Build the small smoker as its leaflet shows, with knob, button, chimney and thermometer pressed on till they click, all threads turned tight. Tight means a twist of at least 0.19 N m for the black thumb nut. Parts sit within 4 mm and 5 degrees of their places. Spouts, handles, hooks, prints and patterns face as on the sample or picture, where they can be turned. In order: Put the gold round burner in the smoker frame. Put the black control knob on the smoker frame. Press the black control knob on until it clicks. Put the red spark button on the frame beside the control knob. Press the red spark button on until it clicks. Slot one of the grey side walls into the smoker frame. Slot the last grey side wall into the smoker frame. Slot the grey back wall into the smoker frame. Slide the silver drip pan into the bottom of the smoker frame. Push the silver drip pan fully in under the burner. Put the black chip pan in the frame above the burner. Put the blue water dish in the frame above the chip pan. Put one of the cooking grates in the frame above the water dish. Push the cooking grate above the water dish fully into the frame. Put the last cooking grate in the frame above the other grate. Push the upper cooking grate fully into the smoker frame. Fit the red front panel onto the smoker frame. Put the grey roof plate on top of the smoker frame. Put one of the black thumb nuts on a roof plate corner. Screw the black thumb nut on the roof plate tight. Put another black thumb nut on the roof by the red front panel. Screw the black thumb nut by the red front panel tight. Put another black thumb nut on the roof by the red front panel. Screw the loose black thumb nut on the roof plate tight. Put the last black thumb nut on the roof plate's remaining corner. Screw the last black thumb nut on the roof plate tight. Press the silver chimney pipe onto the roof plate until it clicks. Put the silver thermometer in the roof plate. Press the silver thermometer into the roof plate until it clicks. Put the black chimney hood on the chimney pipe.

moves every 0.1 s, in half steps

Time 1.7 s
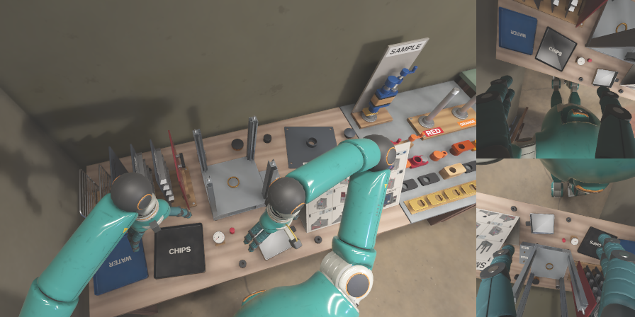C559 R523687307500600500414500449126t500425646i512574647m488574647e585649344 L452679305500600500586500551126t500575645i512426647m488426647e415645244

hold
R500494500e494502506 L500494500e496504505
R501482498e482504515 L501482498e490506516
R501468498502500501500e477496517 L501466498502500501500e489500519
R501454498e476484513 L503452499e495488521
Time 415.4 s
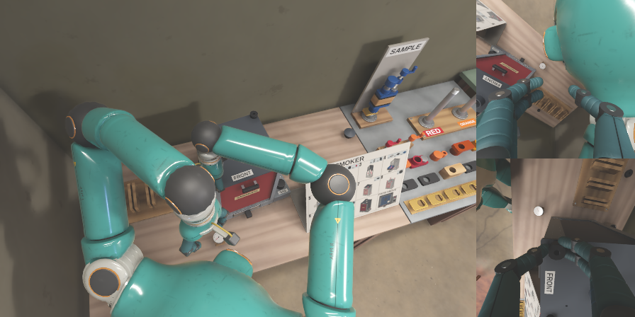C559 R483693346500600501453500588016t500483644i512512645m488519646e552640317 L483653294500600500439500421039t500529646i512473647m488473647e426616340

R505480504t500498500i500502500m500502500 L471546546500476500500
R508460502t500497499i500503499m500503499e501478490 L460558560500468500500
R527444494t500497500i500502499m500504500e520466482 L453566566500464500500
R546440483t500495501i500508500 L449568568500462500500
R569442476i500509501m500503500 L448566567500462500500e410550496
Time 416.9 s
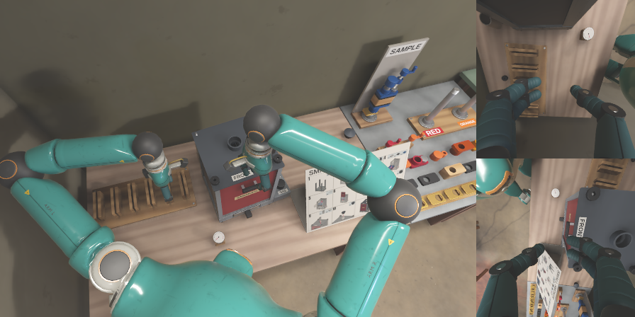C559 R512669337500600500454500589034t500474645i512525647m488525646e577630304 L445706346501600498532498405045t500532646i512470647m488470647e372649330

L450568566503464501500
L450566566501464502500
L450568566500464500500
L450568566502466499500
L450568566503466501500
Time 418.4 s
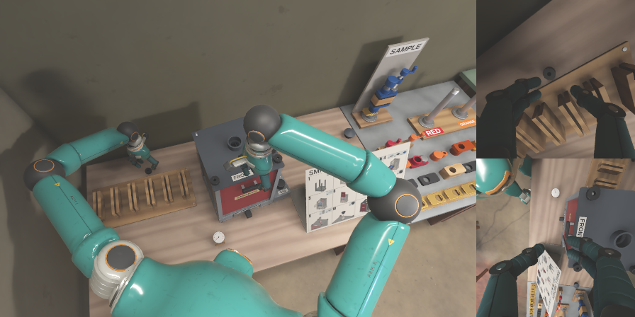C559 R512669337501600500454500589034t500474645i512525647m488525646e577630304 L406759396501600500596499472045t500532646i512470647m488470647e373669337

L485516513
L496506505
R500500500 L500502500500498500500
hold
hold
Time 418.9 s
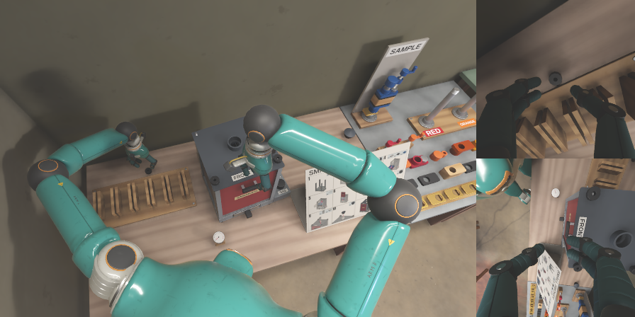C559 R512669337501600500454500589034t500474645i512525647m488525646e576630304 L404762398501600500597499476045t500532646i512470647m488470647e374670338

hold
hold
L500514500500492500500t500494500i500505500m500506500
L500530500500482500500
L500542500500476500500t500498500i500501500m500501500
L500542500501474502500t500492498i500506499m500506499
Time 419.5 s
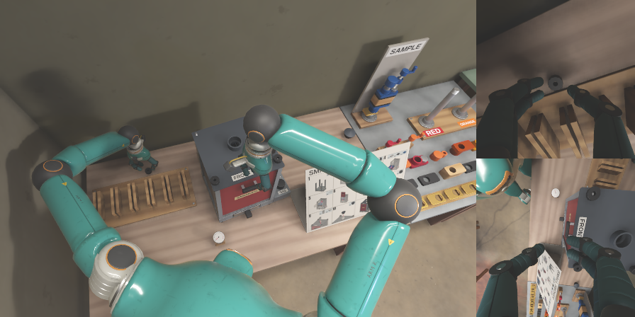C559 R512669337501600500454500589034t500474645i512525647m488525646e576630304 L404767398501600500599499487036t500527646i512473647m488474647e375673339

L502540499501476502500t500499500i500502500m500501500
L502534499502480499500
L502520499502488499500
hold
hold
Lt500495500i500504500m500505500
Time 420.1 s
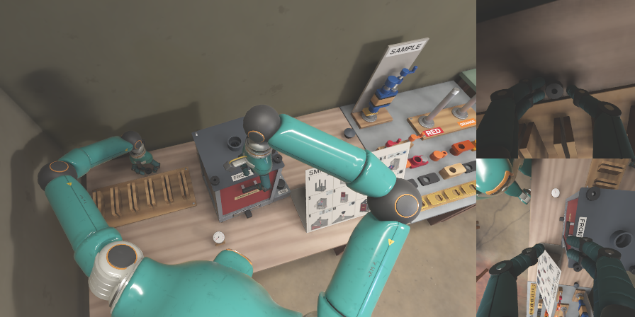C559 R512669337501600500454500589034t500474645i512525647m488525646e576630304 L404774398501600501600499501033t500526646i512475647m488475647e376677340

Lt500494500i500505500
Lt500494500i500505500m500505500
Lt500496500i500505500m500505500
Lt500492497i500505498m500506498
Lt500485494i500510496m500511496
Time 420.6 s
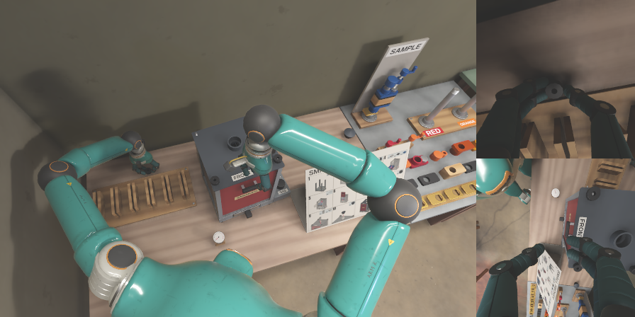C559 R512669337501600500454500589034t500474645i512525647m488525646e576630304 L404774398501600501600499501020t500519646i512482646m488481647e376677340

Lt500482492i500512495m500514494
Lt500485493i500511496m500513495
Lt500485494
Lt500490496i500507498m500510497
Lt500489496m500511497
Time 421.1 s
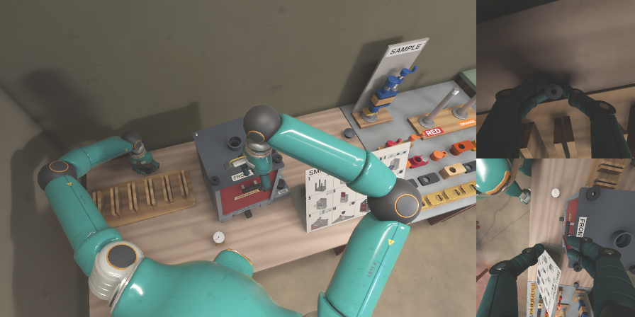C559 R512669337501600500454500589034t500474645i512525647m488525646e576630304 L404774398501600501600499501018t500517645i512483645m488482646e376677340

L500496500
L500482500i500508498
L500462500
L503440498500498500500e491464492
L509424495500496500500e488458486
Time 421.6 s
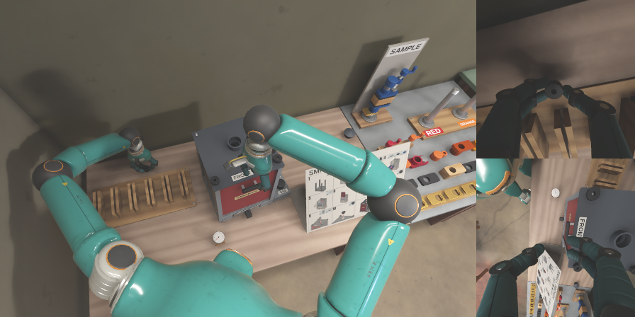C559 R512669337501600500454500589034t500474645i512525647m488525646e576630304 L404766398501600501600499502018t500517645i512483646m488481647e375672338

L516412491498494501500t500490497i500506498m500510497e488456484
L523404491500494500500t500491497
L533404490499494498500m500509497
L541408490497494499500t500491497i500505498
L549410493498492501500
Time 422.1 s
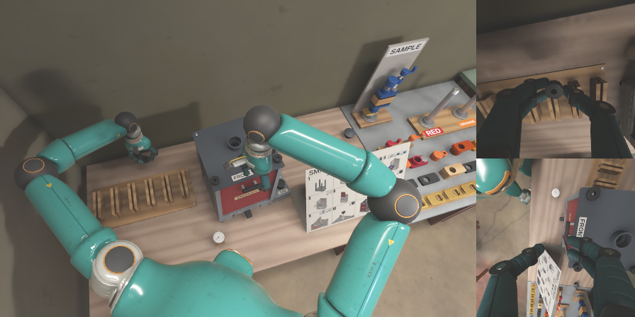C559 R512669337501600500454500589034t500474645i512525647m488525646e576630304 L411742395501600500600499507018t500518645i512483646m488482647e372662334

L554412494500492500500t500492497i500505499m500508497
L559414494500492500500
L561418493500494500500
L564420491499494498500
L566420490499492498500e527476519
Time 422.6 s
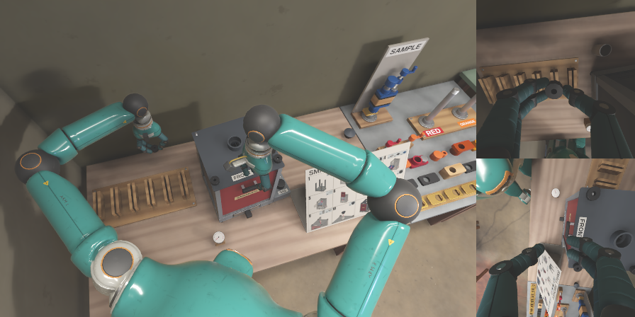C559 R512669337501600500454500589034t500474645i512525647m488525646e576630304 L427719393501600501599499514019t500518645i512482646m488482646e376657337

L565422488498492501500e534472522
L566422487498494501500
L566422487500494500500
L567422484500492500500
L569426483500492500500
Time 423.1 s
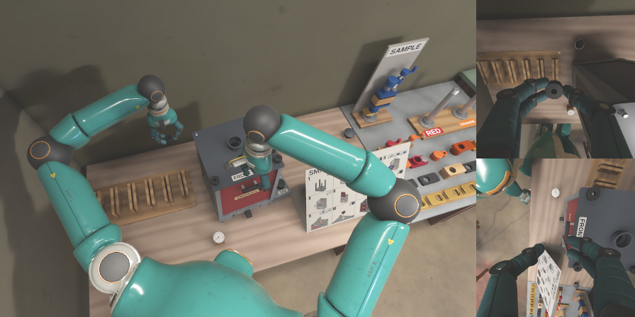C559 R512669337501600500454500589034t500474645i512525647m488525646e576630304 L445697389500600500598500521019t500518645i512482646m488482646e386650343

L573432486500494500500t500493498m500507498
L580444491500494500500i500504499
L581460497499494498500
L567480501499494498500
L546494504
